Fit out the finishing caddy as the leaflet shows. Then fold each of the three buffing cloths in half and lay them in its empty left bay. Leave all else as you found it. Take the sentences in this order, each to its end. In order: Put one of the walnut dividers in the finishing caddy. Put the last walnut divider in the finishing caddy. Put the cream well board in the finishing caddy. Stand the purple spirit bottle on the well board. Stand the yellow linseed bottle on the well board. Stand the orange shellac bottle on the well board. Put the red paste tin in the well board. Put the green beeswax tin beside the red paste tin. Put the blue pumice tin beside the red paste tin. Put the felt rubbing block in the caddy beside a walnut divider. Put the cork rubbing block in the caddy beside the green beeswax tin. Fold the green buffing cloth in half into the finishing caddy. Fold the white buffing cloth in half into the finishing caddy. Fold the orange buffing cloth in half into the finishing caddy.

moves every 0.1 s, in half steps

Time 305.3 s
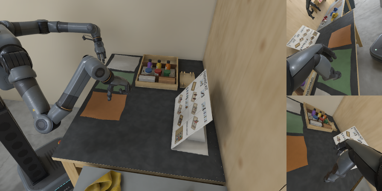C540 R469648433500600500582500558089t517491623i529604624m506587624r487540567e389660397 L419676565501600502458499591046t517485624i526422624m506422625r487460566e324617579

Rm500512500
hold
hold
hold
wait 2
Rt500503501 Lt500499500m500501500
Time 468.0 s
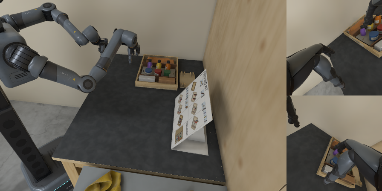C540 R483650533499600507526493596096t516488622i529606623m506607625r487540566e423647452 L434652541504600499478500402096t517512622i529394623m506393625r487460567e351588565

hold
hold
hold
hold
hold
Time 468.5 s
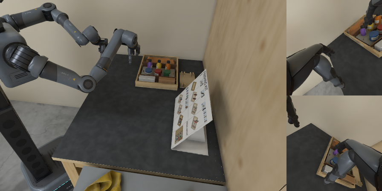C540 R483650533499600507526493596096t516488622i529606623m506607625r487540566e423647452 L435652541504600499478500402096t517512622i529394623m506393625r487460567e351588565

hold
hold
hold
hold
hold
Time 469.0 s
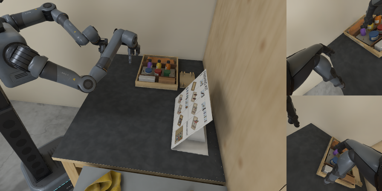C540 R483650533499600507526493596096t516488622i529606623m506607625r487540566e423647452 L435652541504600499478500402096t517512622i529394623m506393625r487460567e351588565

hold
hold
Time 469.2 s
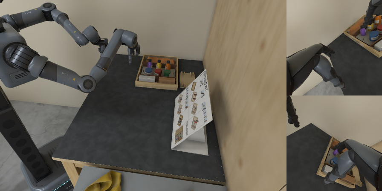C540 R483650533499600507526493596096t516488622i529606623m506607625r487540566e423647452 L435652541504600499478500402096t517512622i529394623m506393625r487460567e351588565

hold
hold
hold
hold
hold
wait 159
done
